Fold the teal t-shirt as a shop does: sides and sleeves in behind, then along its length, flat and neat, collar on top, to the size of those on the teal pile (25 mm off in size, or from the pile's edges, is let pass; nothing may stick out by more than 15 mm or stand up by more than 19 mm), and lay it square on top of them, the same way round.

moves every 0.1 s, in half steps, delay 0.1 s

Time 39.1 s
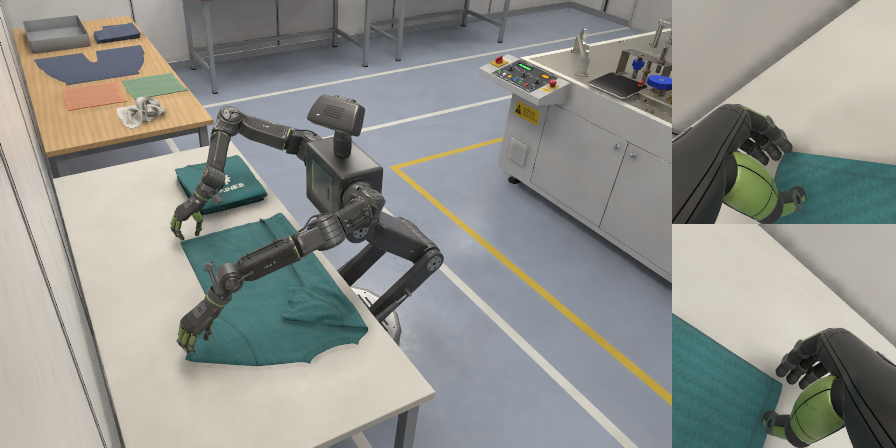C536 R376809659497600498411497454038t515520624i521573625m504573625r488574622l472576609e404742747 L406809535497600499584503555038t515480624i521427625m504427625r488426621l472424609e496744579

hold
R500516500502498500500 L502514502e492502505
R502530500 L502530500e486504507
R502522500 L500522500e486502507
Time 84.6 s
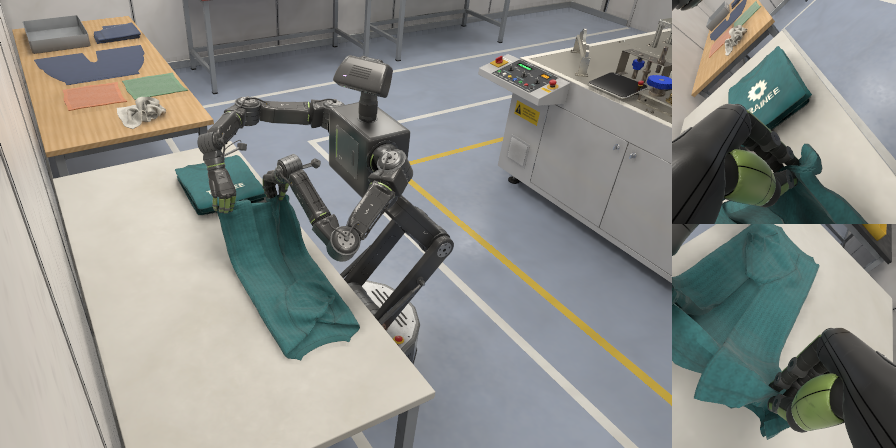C536 R415775651495599510547511412000t515536625i521551626m501550626r488547622l472549609e423727738 L456775672495599510546511412000t513462624i522448626m503448626r487453622l473451609e509768596

B500530500
R506498494502500502500 B500539500
R504498498 B500546500
B500551500
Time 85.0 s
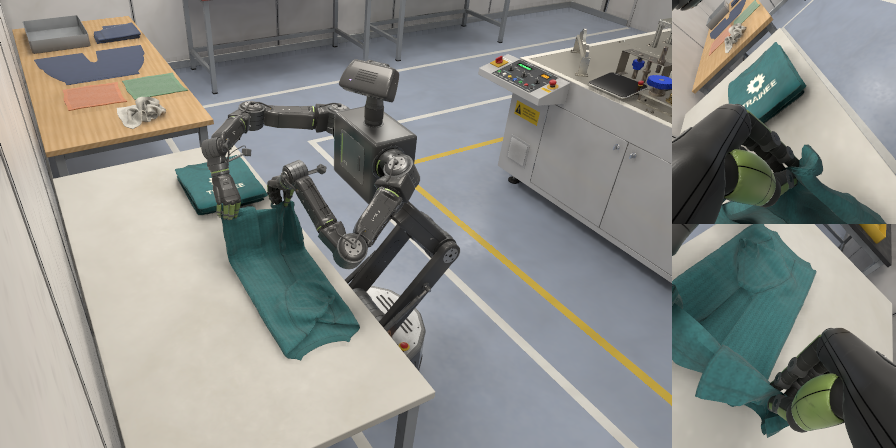C536 R421775640495599511547512412000t515536625i521551626m501550626r488547622l472549609e429727726 L462775660495599510546511412000t513462624i522448626m503448626r487453622l473451609e516768585

B500556500
B500559499
B500562499
L502498500 B500563500
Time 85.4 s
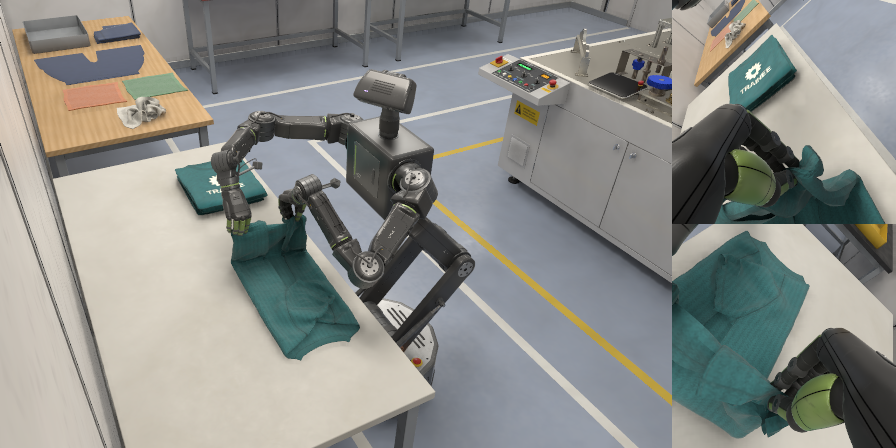C536 R432775618495599511546512412000t515536625i521551626m501550626r488547622l472549609e440727705 L473775639495599510546511412000t513462624i522448626m503448626r487453622l473451609e526768563

B500563500
B500562500
B500560500
B499555500
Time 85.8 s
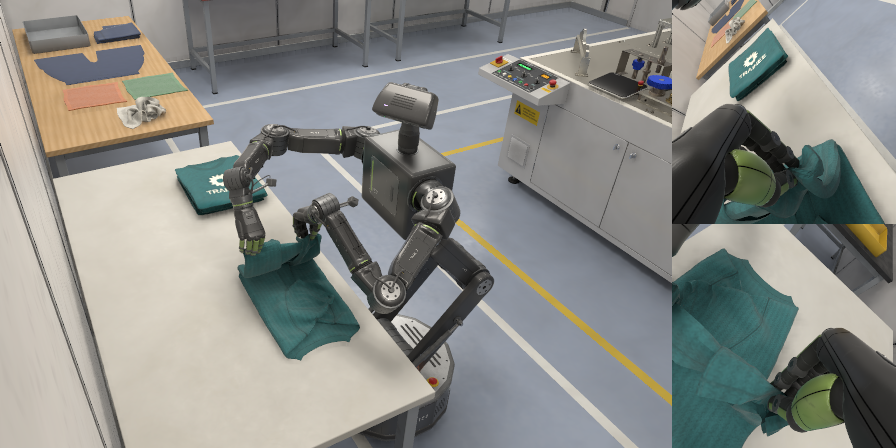C536 R445775593495599511546512412000t515536625i521551626m501550626r488547622l472549609e453727680 L486775614495599510546511412000t513462624i522448626m503448626r487453622l473451609e539768539

B499550500
B500544500
B500536500
B500528499
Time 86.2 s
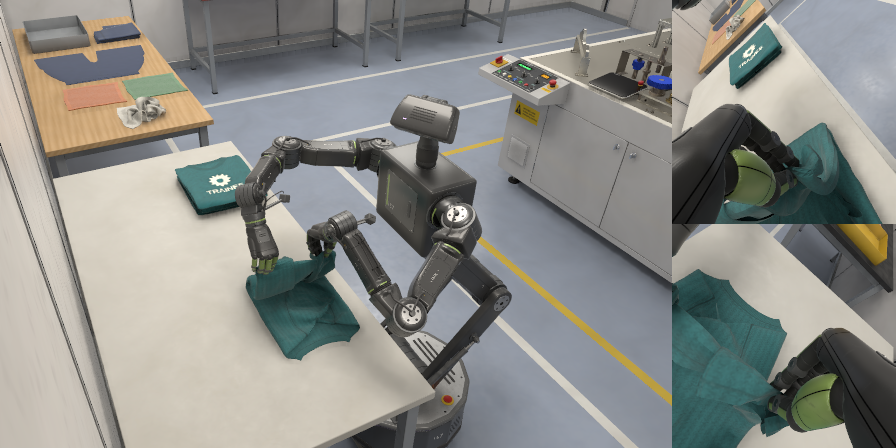C536 R456775573494599511546513412000t515536625i521551626m501550626r488547622l472549609e464727661 L497775594495599510546512412000t513462624i522448626m503448626r487453622l473451609e549768519

B500520499
B500512500
hold
hold
